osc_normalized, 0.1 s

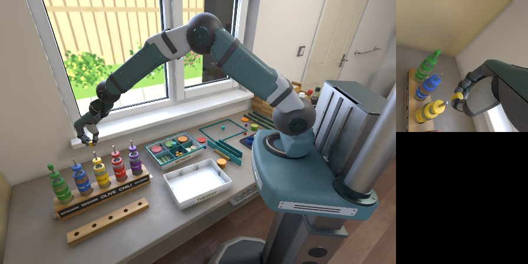R 752 -30 1071, 0 0 -100, 100 -6 0, 7, tips 15 36 123, 21 60 125, 4 56 124. Base. Camera 281 555 1518, 9 -84 -53, -99 -11 2

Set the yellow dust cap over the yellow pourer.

[0.000, 0.001, -0.007, 0.000, 0.000, 0.000, 1.00, 0.000, 0.000, 0.000, 0.000, 0.000, 0.000, 0.000, 0.000, 0.000, 0.000, 0.000, 0.000]
